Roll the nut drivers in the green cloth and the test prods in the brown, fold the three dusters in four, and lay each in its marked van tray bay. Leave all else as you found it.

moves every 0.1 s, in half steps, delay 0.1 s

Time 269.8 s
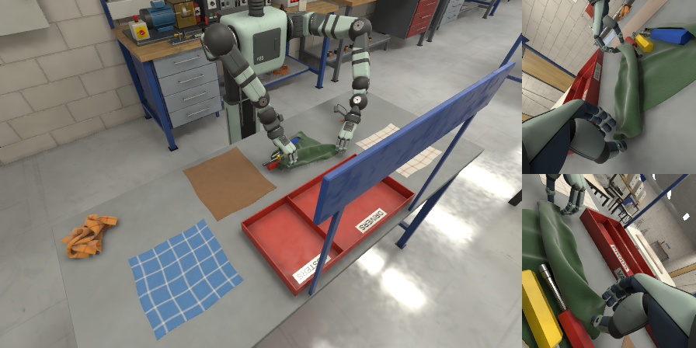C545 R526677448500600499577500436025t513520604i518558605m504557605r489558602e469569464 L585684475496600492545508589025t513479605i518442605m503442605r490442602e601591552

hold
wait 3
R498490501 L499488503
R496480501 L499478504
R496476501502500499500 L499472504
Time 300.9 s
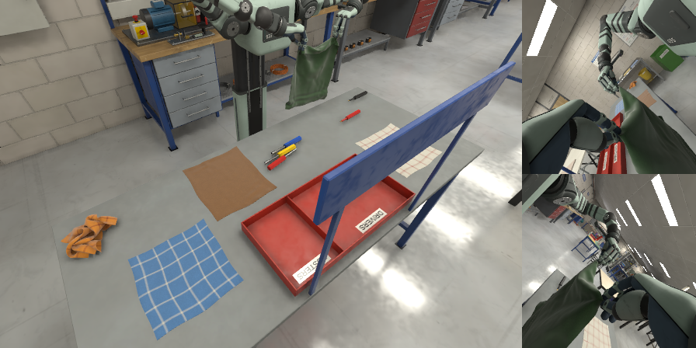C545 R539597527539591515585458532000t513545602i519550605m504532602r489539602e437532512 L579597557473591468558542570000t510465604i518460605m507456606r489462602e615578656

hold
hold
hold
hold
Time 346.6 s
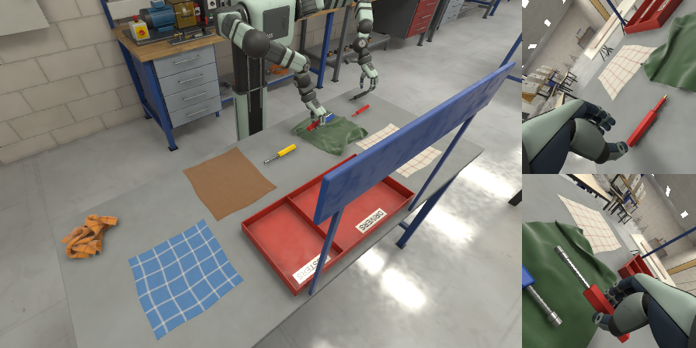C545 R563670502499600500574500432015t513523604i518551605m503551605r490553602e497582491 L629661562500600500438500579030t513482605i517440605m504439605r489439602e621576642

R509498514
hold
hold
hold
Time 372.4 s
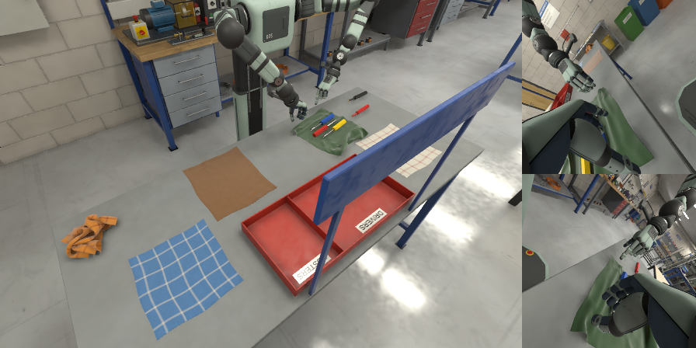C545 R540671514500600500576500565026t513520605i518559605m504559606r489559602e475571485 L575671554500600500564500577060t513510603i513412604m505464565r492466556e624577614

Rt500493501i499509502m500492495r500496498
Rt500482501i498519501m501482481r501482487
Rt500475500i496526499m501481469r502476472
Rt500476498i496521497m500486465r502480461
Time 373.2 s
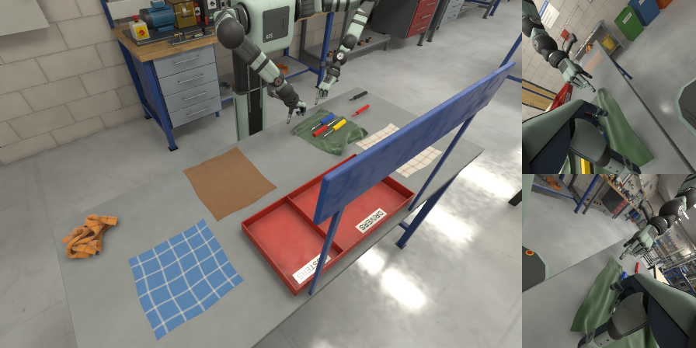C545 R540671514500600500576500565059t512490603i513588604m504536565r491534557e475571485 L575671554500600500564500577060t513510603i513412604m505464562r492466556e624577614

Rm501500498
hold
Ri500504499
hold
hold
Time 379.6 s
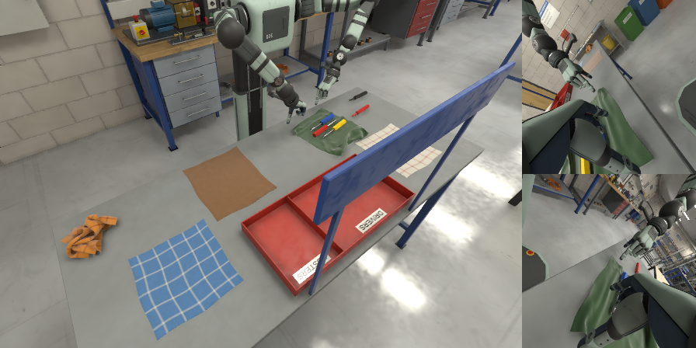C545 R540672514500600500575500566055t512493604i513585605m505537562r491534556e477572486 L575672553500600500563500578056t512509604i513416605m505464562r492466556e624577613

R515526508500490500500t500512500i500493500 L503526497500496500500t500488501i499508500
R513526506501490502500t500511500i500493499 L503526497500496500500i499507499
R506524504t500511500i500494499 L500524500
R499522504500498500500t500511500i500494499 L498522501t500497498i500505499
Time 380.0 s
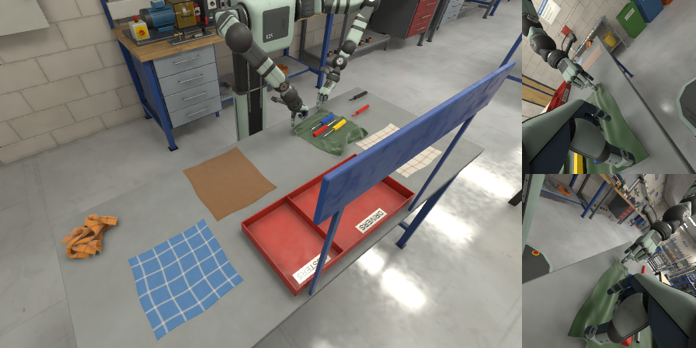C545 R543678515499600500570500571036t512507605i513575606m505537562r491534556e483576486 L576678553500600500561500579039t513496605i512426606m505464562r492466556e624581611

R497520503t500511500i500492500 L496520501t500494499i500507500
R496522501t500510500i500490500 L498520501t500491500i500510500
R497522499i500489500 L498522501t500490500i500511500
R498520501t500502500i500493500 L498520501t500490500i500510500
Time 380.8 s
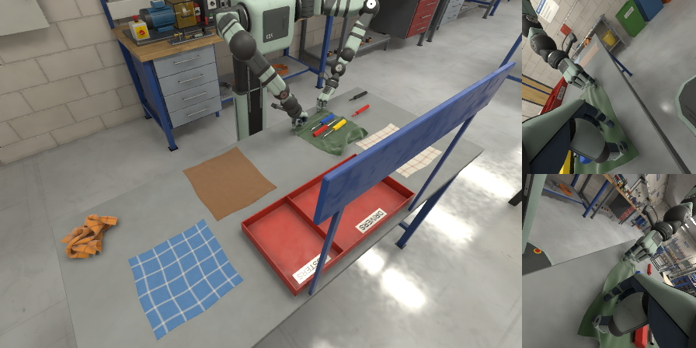C545 R543685515499600500570500571013t513522604i513558605m505536562r491534555e485581486 L576684553500600500561500579016t513482604i513443605m505464562r492466555e624585608

Ri499500500 Lt500496500i500503499m499500500
Rm500500501r500500501 Lt500500501i500496501m500500501r500500501
hold
R498502501 L498502501
R499504503 L498504501
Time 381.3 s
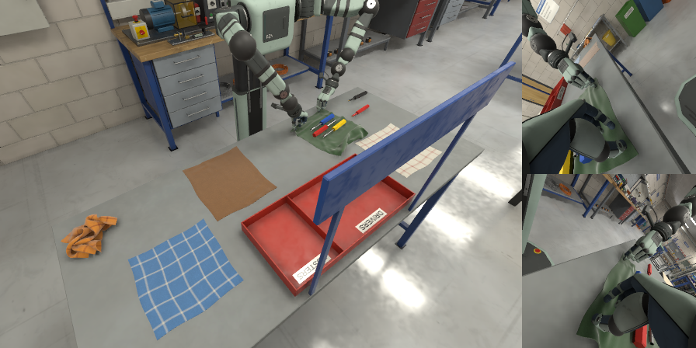C545 R543684515499600500570500571013t513521605i512558605m505536562r491534555e485582486 L576685553500600500561500579013t513479605i513443606m505464563r492466555e624586608

R499504503 L498504501
R498504501 L498504501
hold
R498504501 L498504501
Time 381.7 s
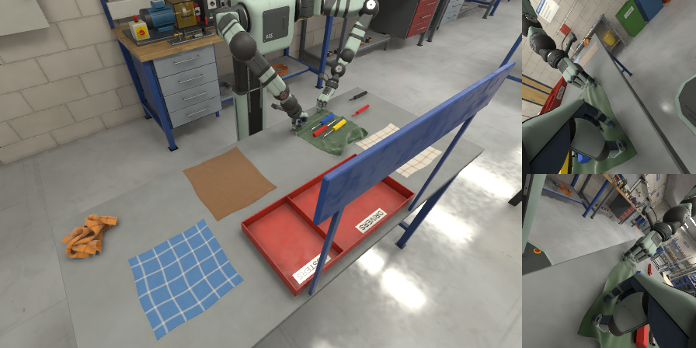C545 R543685516500600500570500571014t513521605i512558605m505536562r491534555e485582486 L576686553500600500561500579013t513479605i513443606m505464563r492466556e624586608

Lt500500499
Lt500499499i499499500
Ri500501500
L499504503
Ri501501501 Li500498500
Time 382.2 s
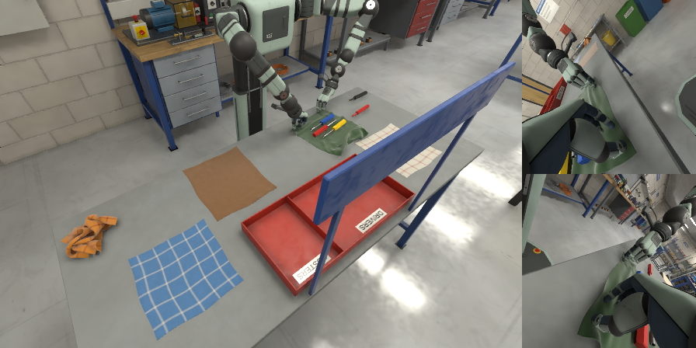C545 R543685516500600500570500571014t513520605i512557605m505536562r491534555e485582487 L576686552500600500561500579013t513479604i513444605m505464563r492466556e623586607

hold
Rt500505500i500498501 Lt500497500i500503500
Rt500506500i500495500 Lt500496500i500504500
Ri500494500
Rt500505500i500493500 Lt500496500i500505500
Rt500505500i501493500 Li500505500
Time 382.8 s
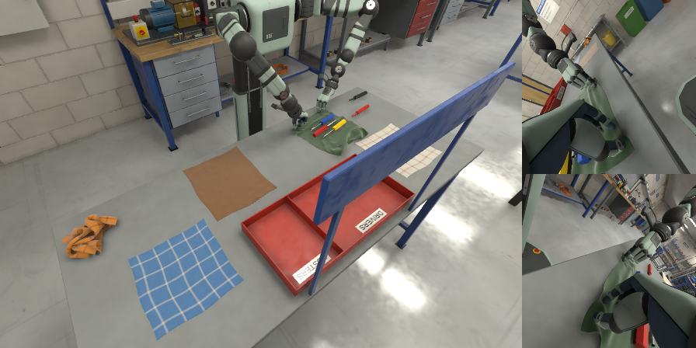C545 R543685516500600500570500571007t513526605i513553606m505536562r491534555e485582487 L576686552500600500561500579008t513476604i513446605m505464563r492466556e624586607

Rt500505500i501493500 Lt500497500
Rt500505500i501491499 Lt500497501i501506500
R493506498t500506500i501496499 Lt500497500i501507499
Rt500506500 Lt500496500i501505499
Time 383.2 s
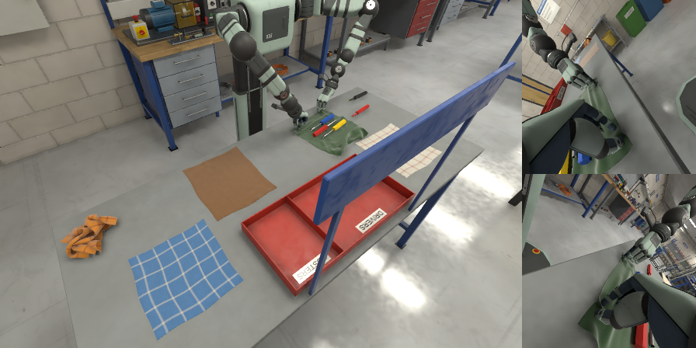C545 R544685516500600501570499572000t513530605i513550607m505536562r491534555e485582487 L576686552500600500561500579005t513473604i513448606m505464563r492466556e624586607

Rt500506500 Lt500494500i500502499
R496504499t500506499i500501499
Rt500508498i500494498 Lt500495500
Rt502516493i503482492m500500498r500500498 Lt500494500
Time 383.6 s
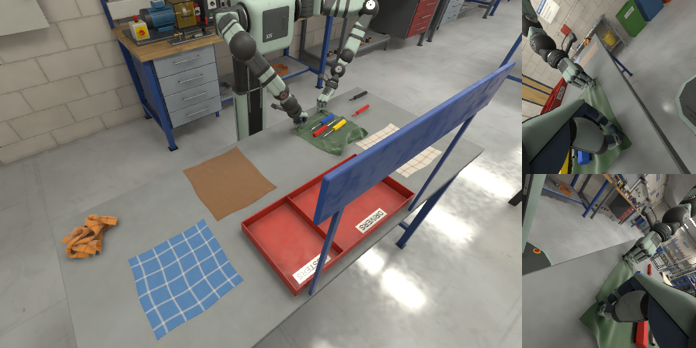C545 R543685516500600500570500571000t513536605i514544606m505536562r491534555e485582486 L576686552500600500561500579000t513468605i513451606m505464563r492466556e624586607

Rt503525487i505474486m500500497 Lt500494500
Rt504529484i506471483r500500497 Lt500494500
Rm500500497 Lt501493498i501507498
Rt508526486i505474484m500500497r500500498 Lt502482493i503519493m500500498r500500498
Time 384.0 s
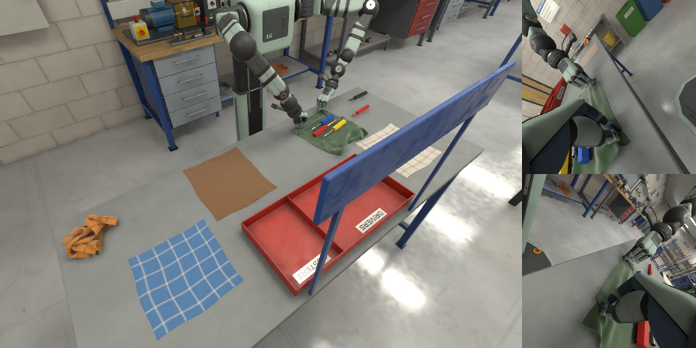C545 R543685516500600500570500571000t508539604i515541605m505537560r491534553e485582487 L576686553500600500561500579000t512464605i513449606m505464563r492466556e624586607

Rt508520491i503486490m500500498r500500498 L499504503t503472486i505528487m500500497
R498500501m500500498r500500498 Lt504470484i506530485r500500497
Rt508518491m500500498r500500498 Lm500500497
Rt509520489m500500498r500501498 Lt504469484m500500497r500500498
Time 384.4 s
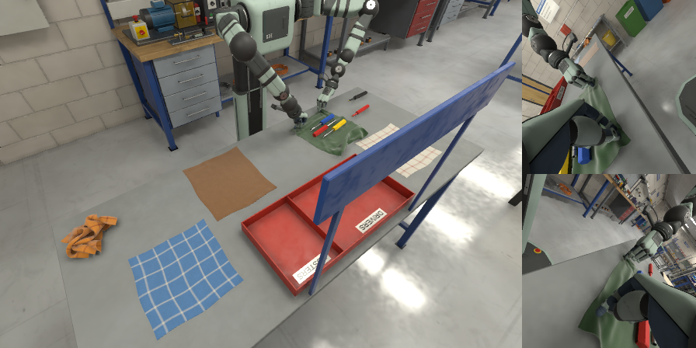C545 R543686515499600500570500571000t507546601i517527599m505539558r491534551e485583487 L576685552500600500561500579000t513463605i513452606m505463560r492466554e624586607

Rm500500498r500501498 L499502503r500500498
Rt509519490m500500498r500501498 Lm500500497r500500498
Rr500501498 L497504503r500500498
Lm500500497r500500498
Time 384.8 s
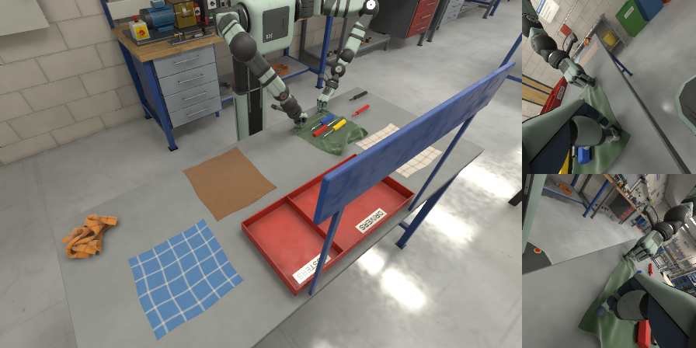C545 R543686515499600500570500571000t507548600i517527599m505541558r491535548e485583487 L576686552500600500561500579000t513464605i513452606m506463556r492466550e624586607

Rr500501499 L499504504r500500498
Lm500500498r500499498
Lm500499498
Lr500499499
Lr500499499
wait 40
Rm500499499
hold
hold
hold
hold
hold
hold
hold
R500492500 L501498502
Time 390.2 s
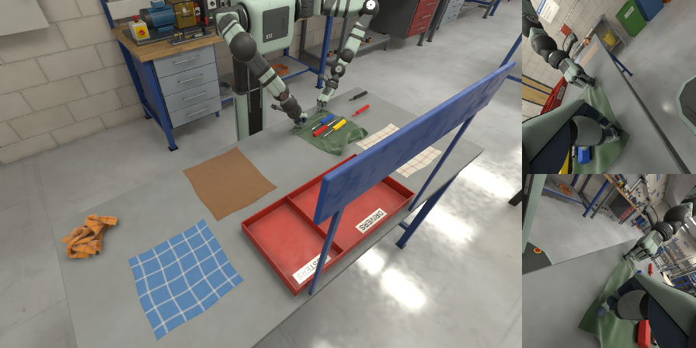C545 R543686515499600500570500571000t507548600i517526598m505542558r491536547e485583487 L576686552500600500561500579000t513464605i514453606m506462553r492464547e624586607

R501486497 L501492502
R501482497 L502488499
R502482499 L501484497
R502482499 L501482497
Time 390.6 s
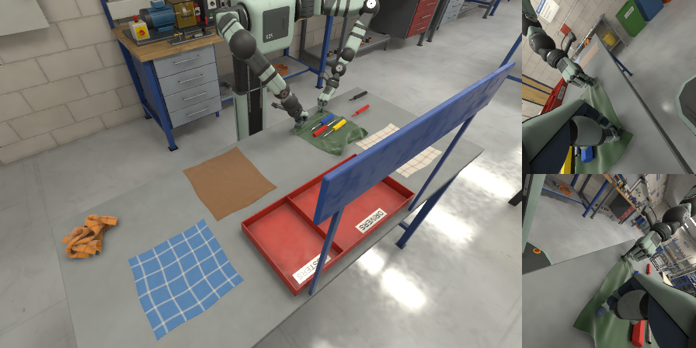C545 R544683515500600500570500571000t507548600i517526598m505542558r491536547e485581486 L576684552500600500561500579000t513464605i514453606m506462553r492464547e624585608

R501482497t506489504i497516507m500497500r500499502 L501484497
Rt506488504i498517508m500496502r500499505
Rt506496500i500508504r500499505 L498496501
Rt505496501i500506503m500498500r500499502
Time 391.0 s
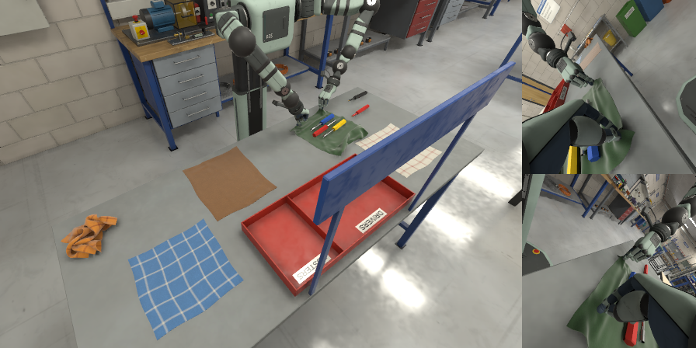C545 R544680514500600500570500571000t507543602i516535603m505539559r491535550e484578487 L577681552500600500561500579000t513464605i514453606m506462553r492464547e624583608

Ri500504502m500499499
Rt504497501m500499498r500500499
Rt504494502i500507503m500499500r500500501
Rt503494502m500499502r500500502
Rt503495502r500500503
Ri500505502
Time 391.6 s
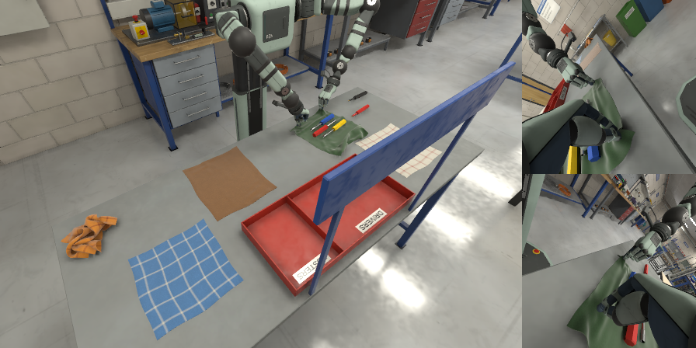C545 R544681514499600500570500571000t507541601i516536603m505536559r491534552e484578487 L577681552500600500561500579000t513464605i514453606m506462553r492464547e624583608

hold
Rt503497501i501505501
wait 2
Ri501504502
Rt503498501
Rm500500499r500500499
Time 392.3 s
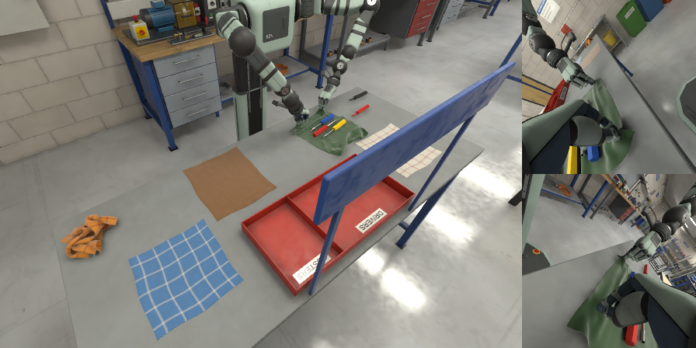C545 R544681514499600500570500571000t508540601i517536603m505536560r491534554e484578487 L577681552500600500561500579000t513464605i514453606m506462553r492464547e624583608

Rt502499500i501503501
Ri501503501
Rt501493502i500513504m500500506r500499502
Rt498475505i501528505m499503523r500497516
Rt499458503i504542502m498530542r499514540
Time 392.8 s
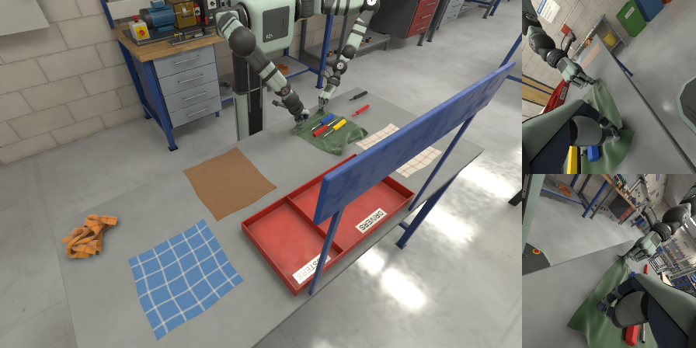C545 R544681514499600500570500571000t508538602i518544606m505536563r491534554e484578487 L577681552500600500561500579000t513464605i514453606m506462553r492464547e624583608

Rt502457500i502539497m499549538r498541547
Rt504469497r498553532
Ri499515496r499541511
Ri499508498m500513500
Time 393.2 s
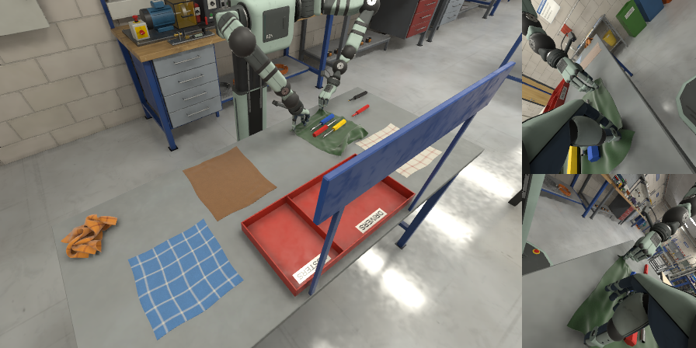C545 R544681514499600500570500571071t509495604i520582606m504577605r490566603e484578487 L577681552500600500561500579000t513464605i514453606m506462553r492464547e624583608

Rr500510498
Rt501499500i499504499r500506499
Rt501502501i499499500m500501499r500503499
R494500502t501511502i499494502m500496500r500496500
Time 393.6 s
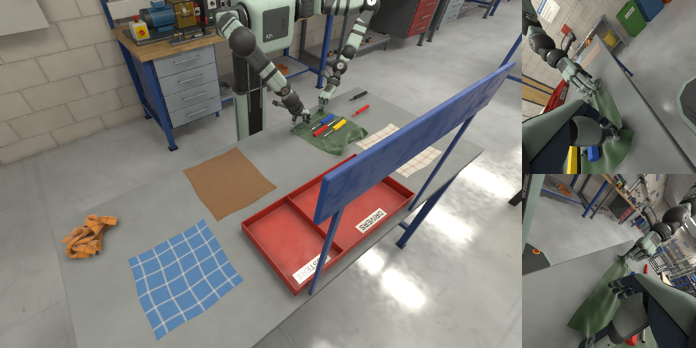C545 R544681514499600500570500571081t511489602i519589604m504589606r489588602e484578487 L577681552500600500561500579000t513464605i514453606m506462553r492464547e624583608

R488504502499500498500t501514502i499490501m500492500r500492500
Rt501515501i499490500m500490500r500489500
R494500502t500512500i500492499m500489500r500489500
Rt500511500i500493499m500489500r500489500
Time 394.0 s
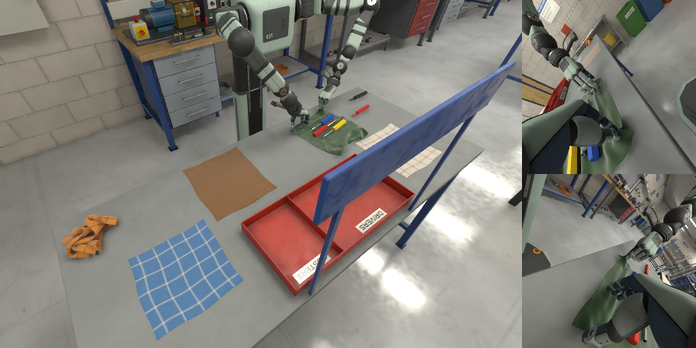C545 R543681514500600500570500571062t513504605i517577606m504580605r489579602e483579486 L577681552500600500561500579000t513464605i514453606m506462553r492464547e624583608

Rt500511500i500492500m500489500r500489500
Rt500507500i500490500m500489500r500489500
Rt500505500i500489500m500489500r500489500
Rt500503500i500490500r500495500
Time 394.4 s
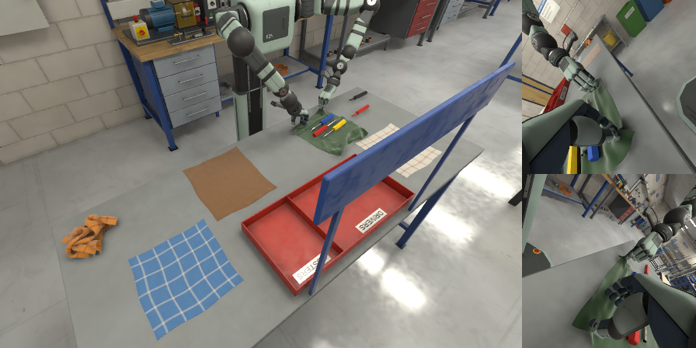C545 R543681514500600500570500571039t513515605i518567605m504567605r489566602e483579486 L577681552500600500561500579000t513464605i514453606m506462553r492464547e624583608

Rt500503500i500495500m500495500r500495500
Rt500503500i500497500m500496500
Rt500501500m500499500
Rt501509498i500493499m500497499
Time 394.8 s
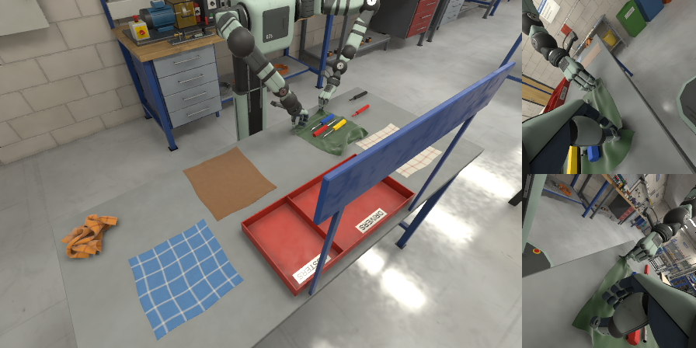C545 R543681514500600500570500571029t513518605i517559605m504560605r489560602e483579486 L577681552500600500561500579000t513464605i514453606m506462553r492464547e624583608

Rt500502500i500499500m500499500
Rt500506499i500497500m500498500
Rt500498501i500503501m500500501
Ri500502500
Rm500501500
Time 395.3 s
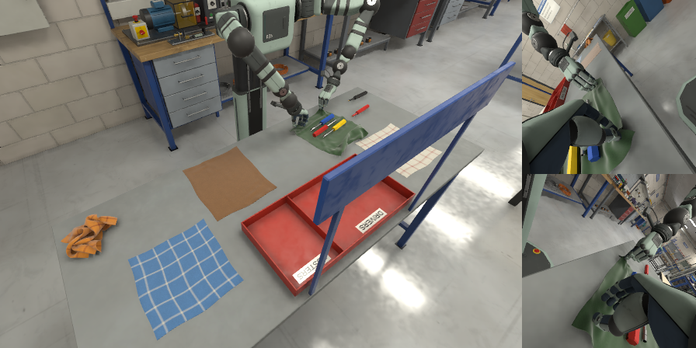C545 R543681514500600500570500571021t513523604i517556605m504558605r489559602e483579486 L577681552500600500561500579000t513464605i514453606m506462553r492464547e624583608

Rt500498500
hold
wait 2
R496504501
R497508503
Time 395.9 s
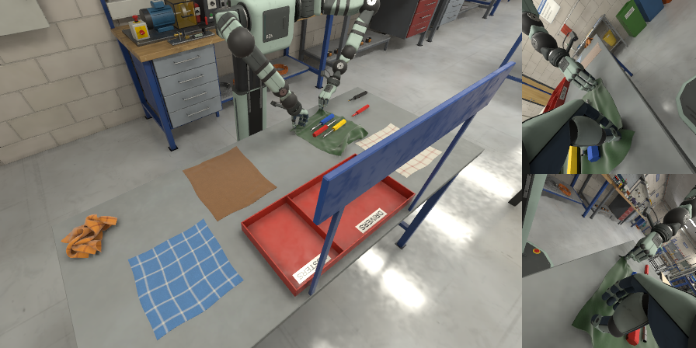C545 R543682514500600500570500571026t513520604i518558605m504559605r489559602e483579486 L577681552500600500561500579000t513464605i514453606m506462553r492464547e624583608

R497510503
R497510503
R497508503
R497508503
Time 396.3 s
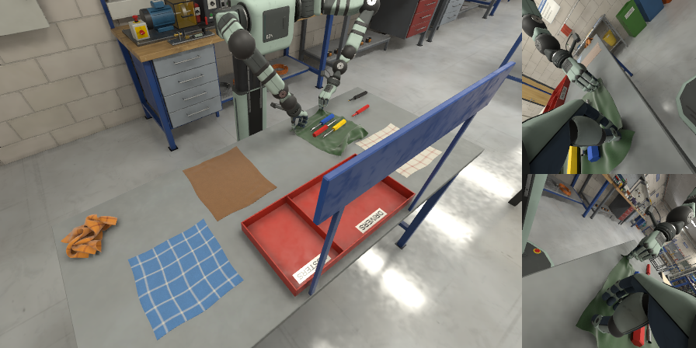C545 R542684515500600500570500571026t513520604i518558605m504559605r489559602e484581486 L577681552500600500561500579000t513464605i514453606m506462553r492464547e624583608

hold
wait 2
R498500501
R498502501
R498504501
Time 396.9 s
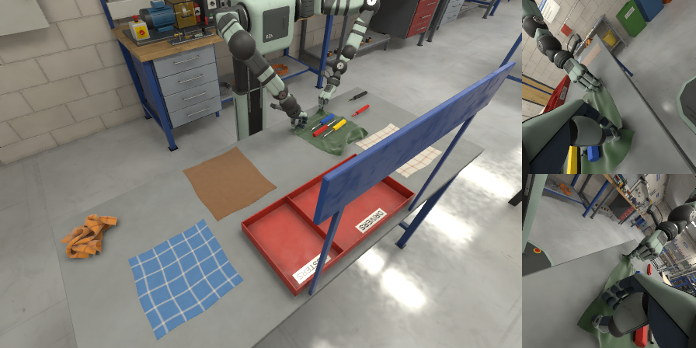C545 R542685515500600500570500571026t513520604i518558605m504559605r489559602e484581486 L577681552500600500561500579000t513464605i514453606m506462553r492464547e624583608

R498504501
R498504501
R496506501
R496504501
